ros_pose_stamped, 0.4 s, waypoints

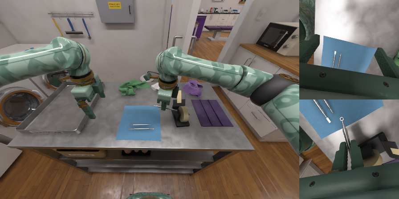R 463 -66 132, 0 0 -100, 96 -28 0, 8. L 449 223 159, -1 1 -100, 100 1 -1, 110. Base. Head 0 45. Camera 162 0 478, 71 0 -71, 0 -100 0
right_pose: {position: {x: 0.4626, y: -0.0655, z: 0.1319}, orientation: {x: 0.801, y: 0.598, z: -0.002, w: 0.002}}
right_gripper: {position: 0.0083}
left_pose: {position: {x: 0.4494, y: 0.2226, z: 0.1586}, orientation: {x: -0.705, y: -0.710, z: 0.001, w: 0.005}}
left_gripper: {position: 0.1100}
base: {forward: 0.0000, left: 0.0000, turn_left: 0.000}
head: {pan: 0.000, tilt: 0.786}

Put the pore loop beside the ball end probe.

right_pose: {position: {x: 0.4637, y: 0.0433, z: 0.0675}, orientation: {x: 0.712, y: 0.702, z: 0.003, w: -0.002}}
right_gripper: {position: 0.0070}
left_pose: {position: {x: 0.4494, y: 0.2226, z: 0.1584}, orientation: {x: -0.705, y: -0.710, z: 0.001, w: 0.004}}
head: {pan: -0.001, tilt: 0.786}
